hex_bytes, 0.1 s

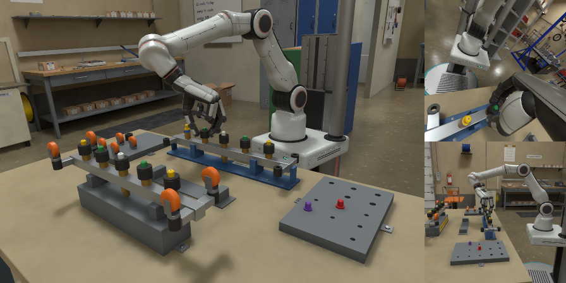R -41 295 944, 0 100 0, 100 0 7, 28, tips 21 42 176, 34 91 178, 9 91 178, -14 61 80, -31 60 72. Base. Camera 402, -2 33 94, 100 5 0

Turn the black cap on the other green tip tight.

80080080080880764EC3280080080080080080080080F800800800800800800800800800800
